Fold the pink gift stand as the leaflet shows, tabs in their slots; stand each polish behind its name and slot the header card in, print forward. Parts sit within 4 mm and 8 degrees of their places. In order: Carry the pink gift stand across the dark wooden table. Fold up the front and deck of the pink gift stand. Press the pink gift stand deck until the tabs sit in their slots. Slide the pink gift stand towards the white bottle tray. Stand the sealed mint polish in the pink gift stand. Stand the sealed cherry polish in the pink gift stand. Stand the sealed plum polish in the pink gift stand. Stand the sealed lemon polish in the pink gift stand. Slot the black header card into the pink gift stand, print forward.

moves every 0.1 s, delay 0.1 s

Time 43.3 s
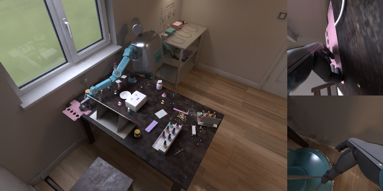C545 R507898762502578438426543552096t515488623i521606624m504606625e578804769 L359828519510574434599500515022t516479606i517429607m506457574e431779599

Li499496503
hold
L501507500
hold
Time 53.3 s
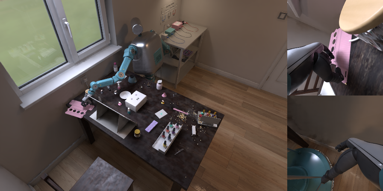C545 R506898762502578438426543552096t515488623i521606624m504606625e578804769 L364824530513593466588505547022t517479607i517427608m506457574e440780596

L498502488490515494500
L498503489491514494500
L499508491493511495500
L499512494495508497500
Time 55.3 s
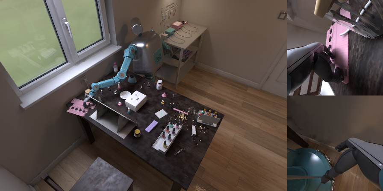C545 R506898762502578438426543552096t515488623i521606624m504606625e578804769 L367829531518591462590500543022t517479607i517427608m506457574e442782596

hold
hold
hold
hold
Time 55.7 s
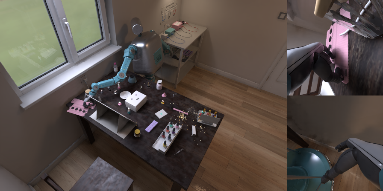C545 R506898762502578438426543552096t515488623i521606624m504606625e578804769 L367829531518591462590500543022t517479607i517427608m506457574e442782596

hold
hold
hold
hold
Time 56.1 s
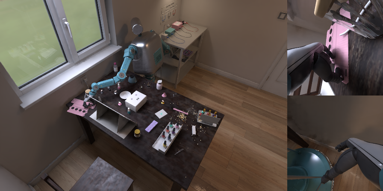C545 R506898762502578438426543552096t515488623i521606624m504606625e578804769 L367829531518591462590500543022t517479607i517427608m506457574e442782596

hold
hold
hold
hold
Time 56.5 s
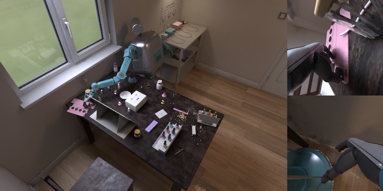C545 R506898762502578438426543552096t515488623i521606624m504606625e578804769 L367829531518591463590500543022t517479607i517427608m506457574e442782596

hold
L502503502501498499500
L503504504501496499500
L505504507501493500500
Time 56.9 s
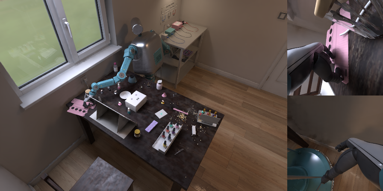C545 R506898762502578438426543552096t515488623i521606624m504606625e578804769 L367829532518591463590500544022t517479607i517427608m506457574e442782596

L506504509501490500500
L506503511501488499500i500502500
L506503511500488499500
L506503510500491499500
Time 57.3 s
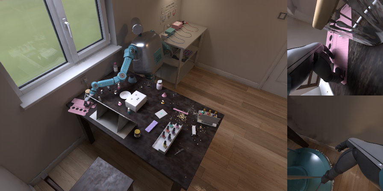C545 R506898762502578438426543552096t515488623i521606624m504606625e578804769 L369829535522591466584500555022t517479607i517427608m506457574e443784597

L506503508501494499500i500501500e504501499
L504503505
L503502503
L502496500501499500500i500500501
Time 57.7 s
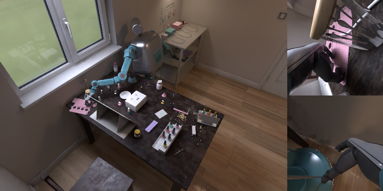C545 R506898762502578438426543552096t515488623i521606624m504606625e578804769 L371829539526591468579499562022t517479606i517428607m506457574e444785597

L500489496502498502500
L497488490505498505500
L495494485508497507500
L494498482509496508500
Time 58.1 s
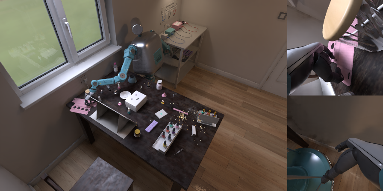C545 R506898762502578438426543552096t515488623i521606624m504606625e578804769 L370826537523593472577500563022t517479607i517428608m506457574e444784596

L493498482509496509500
L494498482509497509500
L495499483508497508500
L497499489505498505500
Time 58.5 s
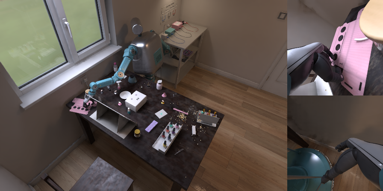C545 R506898762502578438426543552096t515488623i521606624m504606625e578804769 L367825530512598487574500567022t517479607i517428608m506457574e436779596

hold
L500500499
hold
hold
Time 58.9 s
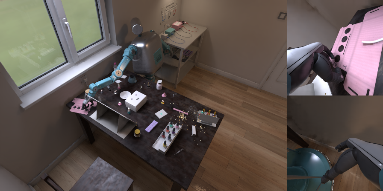C545 R506898762502578438426543552096t515488623i521606624m504606625e578804769 L366825527508599492573500569022t517479607i517428608m506457574e433775597

hold
hold
hold
hold
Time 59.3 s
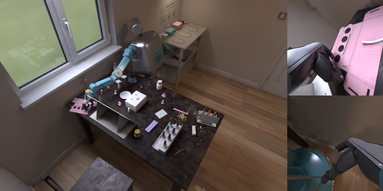C545 R506898762502578438426543552096t515488623i521606624m504606625e578804769 L366825527508599491573500569022t517479607i517428608m506457574e433775597

hold
hold
hold
hold
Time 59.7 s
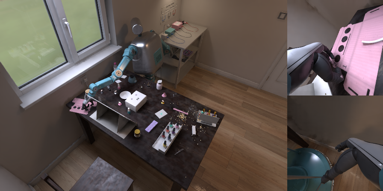C545 R506898762502578438426543552096t515488623i521606624m504606625e578804769 L366825527508599491573500569022t517479607i517428608m506457574e433775597

hold
hold
hold
hold
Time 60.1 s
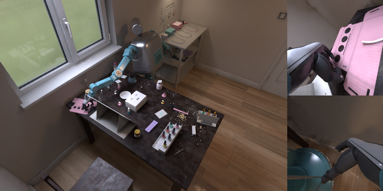C545 R506898762502578438426543552096t515488623i521606624m504606625e578804769 L366825527508599491573500569022t517479607i517428608m506457574e433775597

hold
hold
L501507501500498500500
L503513501500497500500
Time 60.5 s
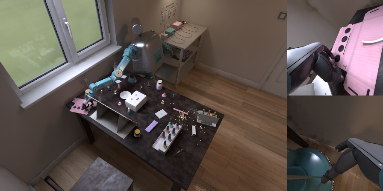C545 R506898762502578438426543552096t515488623i521606624m504606625e578804769 L366825527508599491573500569022t517479607i517428608m506457574e433775597

L503513500
L501509500500498500500
L501505500500494500500
L502503501500489500500i500499500
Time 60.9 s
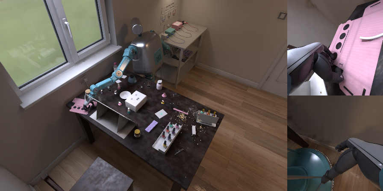C545 R506898762502578438426543552096t515488623i521606624m504606625e578804769 L367829527509599492570500571022t517479607i517428608m506457574e433777597

L503503501501486501500
L504502502501485501500
L505502503501485501500
L506502505501485502500
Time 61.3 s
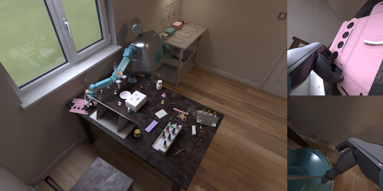C545 R506898762502578438426543552096t515488623i521606624m504606625e578804769 L368829528508599494556500583022t517479606i517428607m506457574e433778598

L507502507502485502500
L507502507502485503500
L507502508502486503500
L506502509501486503500
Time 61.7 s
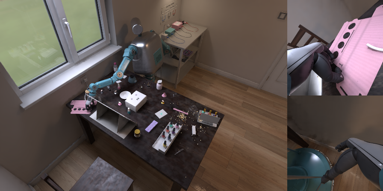C545 R506898762502578438426543552096t515488623i521606624m504606625e578804769 L370829531505600497537500593022t517479606i517427607m506457574e435782598

L505502508501486503500
L504502508501488502500
L503502506501491502500
L502502505501493501500
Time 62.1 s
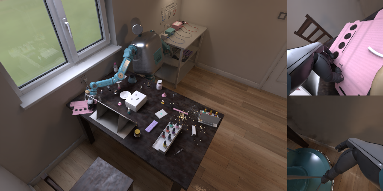C545 R506898762502578438426543552096t515488623i521606624m504606625e578804769 L372829534501600499518501598022t517479606i517427607m506457574e437785599

Li499500500
hold
hold
hold
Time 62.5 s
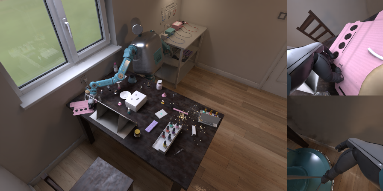C545 R506898762502578438426543552096t515488623i521606624m504606625e578804769 L372829535500600500512500599022t517479606i517427607m506457574e437786600

hold
Lt499500500
Li499501501
hold
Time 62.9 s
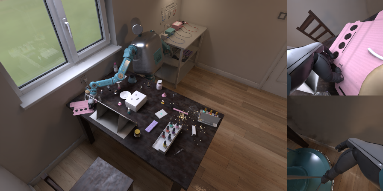C545 R506898762502578438426543552096t515488623i521606624m504606625e578804769 L372829535500600500512500599022t517479606i517427607m506457574e437786600

hold
hold
Lt501500500
hold
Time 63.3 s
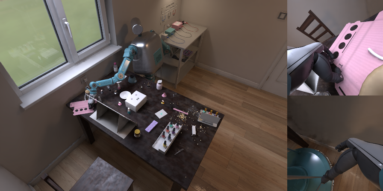C545 R506898762502578438426543552096t515488623i521606624m504606625e578804769 L372829535500600500512500599022t516479606i517427608m506457574e437786600

hold
hold
hold
hold
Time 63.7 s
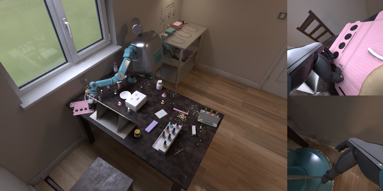C545 R506898762502578438426543552096t515488623i521606624m504606625e578804769 L372829535500600500512500599022t517479606i516427608m506457574e437786600

Li500501500
hold
L501501500500502500500t500496500
L500495499500509500500t500495500i500500501
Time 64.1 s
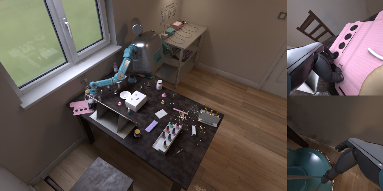C545 R506898762502578438426543552096t515488623i521606624m504606625e578804769 L372829535500600500512500599022t517479606i517428607m506457574e437786600

L498490498500515499500i500499500
L496491496500518498500t500501500i500501500
L494496495499518498500t500497499i501507498m500500499
L494498495499518498500t501500500i500504500m500500501
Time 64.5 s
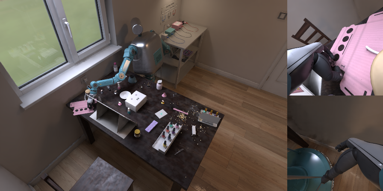C545 R506898762502578438426543552096t515488623i521606624m504606625e578804769 L372827534501600499531500595018t517475606i517428608m506457574e439785598

L494498494499518498500t500497499i500504499m500500499
L494498494498518498500t500502501i500500501m500500501
L494499495498518498500t499500500i500502500
L494499495497518498500t500495499i501507498m500500498
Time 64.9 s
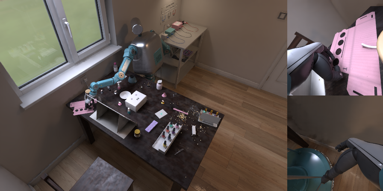C545 R506898762502578438426543552096t515488623i521606624m504606625e578804769 L369826532504600497555500584014t517473606i517432607m506457574e439782597

L494500495497518497500t501500500i500501500m500499500
L494500495496518496500t501500500m500500501
L494500495495517496500t500502501m500500501
L495501496494517496500
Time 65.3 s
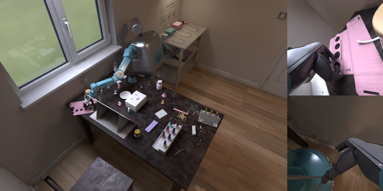C545 R506898762502578438426543552096t515488623i521606624m504606625e578804769 L366826530507599490575501566012t518472606i518435607m506456574e436779596

L495502496493517496500i500499500
L496502497492516495500
L496502497492515495500
L496504497492515495500
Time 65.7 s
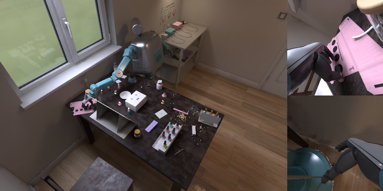C545 R506898762502578438426543552096t515488623i521606624m504606625e578804769 L364826527510597478589501545013t517473607i517433607m506456574e434776597

L497506497493514496500
L498508499495509498500
L499509500497505499500
hold
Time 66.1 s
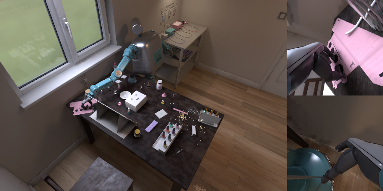C545 R506898762502578438426543552096t515488623i521606624m504606625e578804769 L363829526510594467596499527014t517473607i517433607m506456574e432776597

hold
hold
Li500499501
hold
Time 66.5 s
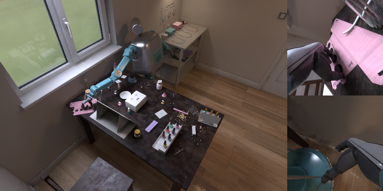C545 R506898762502578438426543552096t515488623i521606624m504606625e578804769 L363829526509593465597500525013t517473606i517433607m506456574e431776598

hold
Li500499502
hold
Li499498502
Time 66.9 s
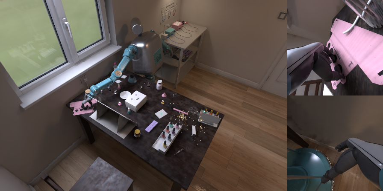C545 R506898762502578438426543552096t515488623i521606624m504606625e578804769 L363829526509593465597500525013t517473606i518434607m506456574e431776598

hold
hold
Lt501497500i500502501
Lt501495500i501504501
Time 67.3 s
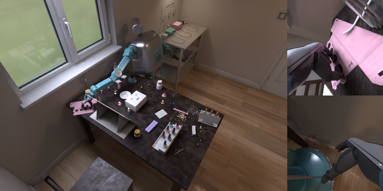C545 R506898762502578438426543552096t515488623i521606624m504606625e578804769 L363829526509593465597500525013t517473607i517434607m506457574e431776598

hold
Li501505500
Lt500498500i500505500
Li500505500
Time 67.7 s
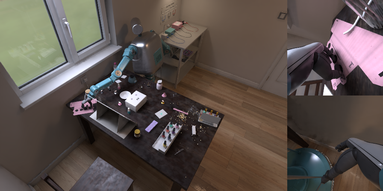C545 R506898762502578438426543552096t515488623i521606624m504606625e578804769 L363829526509593465597500525007t518469607i518437608m506457574e431776598

Lt500498500i500504501
Lt500497500i501504501
Lt500497500i501504501
Lt500497500i501505500
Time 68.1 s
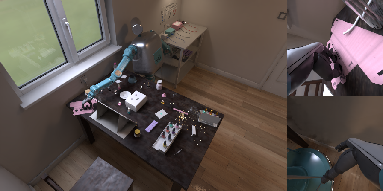C545 R506898762502578438426543552096t515488623i521606624m504606625e578804769 L363829526509593465597500525002t518466607i518442608m506457574e431776598

Lt500498498i500503498
Lt501492495i501508495m500500498
Lt502485490i503514490m500500497
Lt502483490i503515490m500500497
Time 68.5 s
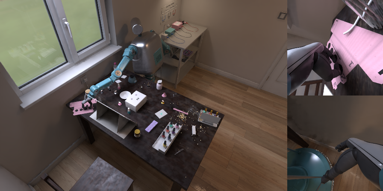C545 R506898762502578438426543552096t515488623i521606624m504606625e578804769 L363829526509593465597500525001t517466606i519444607m506457574e431776598

Lt503482490i504516490m500500497
Lm500500497
Lm500500497
Lm500500497
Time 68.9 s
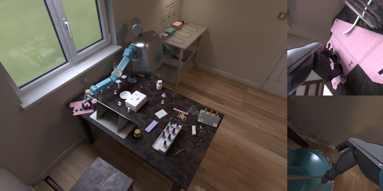C545 R506898762502578438426543552096t515488623i521606624m504606625e578804769 L363829526509593465597500525000t517465606i519443608m506456570e431776598

hold
Lm500500497
hold
Lm500500497
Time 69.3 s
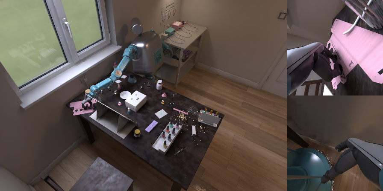C545 R506898762502578438426543552096t515488623i521606624m504606625e578804769 L363829526509593465597500525000t517465607i518443608m506456566e431776598

L502503500
L502502500
L502500500m500499499
L501498500
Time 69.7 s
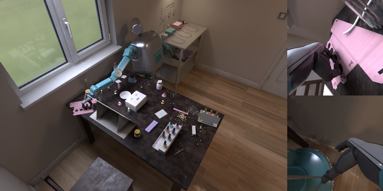C545 R506898762502578438426543552096t515488623i521606624m504606625e578804769 L363829526509593465597500525000t517465607i518443608m506456564e432776597

L500495500t502484490i503515490m500499499
L500492500t501488493i502512493m500499499
L500492499t500496498i501505498m500499499
L500495500t500494497i500506497
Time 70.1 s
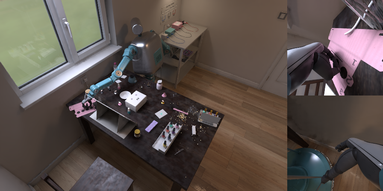C545 R506898762502578438426543552096t515488623i521606624m504606625e578804769 L363827526510593465597499526000t519459604i521449605m506455563e432776597

L500498500t499499503i497499503m500502512
Lt500498502
Lt500497502
Lt501495497i501505497m500499502
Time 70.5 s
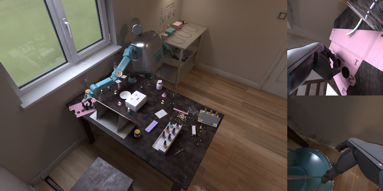C545 R506898762502578438426543552096t515488623i521606624m504606625e578804769 L363826526510593465597499526000t518460606i520448608m507457571e433775597

Li501506496m500500497
Lt500498498i500504498
Lt500498499i500503499m500500497
Lt500498499i500502499m500500497
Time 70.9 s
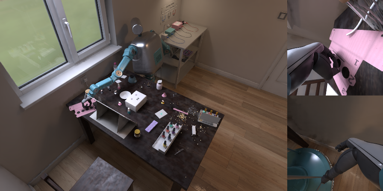C545 R506898762502578438426543552096t515488623i521606624m504606625e578804769 L363826526510593465597499526000t518459606i520449607m507457571e433775597

hold
Lt500498499m500500498
Li501501499
Lt501499499
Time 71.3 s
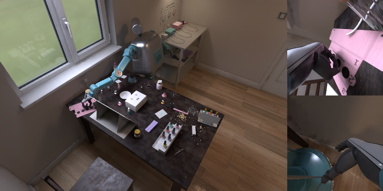C545 R506898762502578438426543552096t515488623i521606624m504606625e578804769 L363826526510593465597499526000t517460606i519449608m507457568e433775597

L501500500501498501500t500500499i500500499
L502501500504495502500t500505500i499494500m500500503
L503501500507492503500t500511500i498487500m500500505
L503500500508491504500t500513500i498485500m500500503
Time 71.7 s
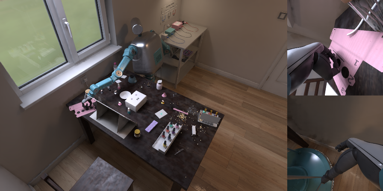C545 R506898762502578438426543552096t515488623i521606624m504606625e578804769 L364826526510594468596500529000t517461606i519447607m507457568e433775597

L503500500508490504500m500500502
L504502500508490504500m500500503
L504502501507491504500
L504501500507491503500
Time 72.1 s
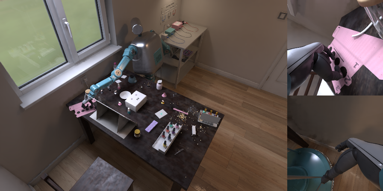C545 R506898762502578438426543552096t515488623i521606624m504606625e578804769 L365826527508598481591501542014t517473606i517432608m507457573e432774597

L504501500507491503500i500501500
L504501500508491504500
L504503500506492503500
L501506500
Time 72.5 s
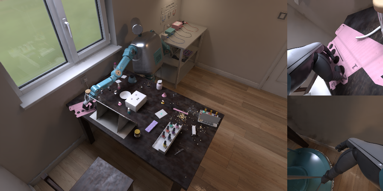C545 R506898762502578438426543552096t515488623i521606624m504606625e578804769 L367827527504600493584500554014t517474606i517433608m507457575e432773596

L500508500501499500500
L500507500
L500504500
hold
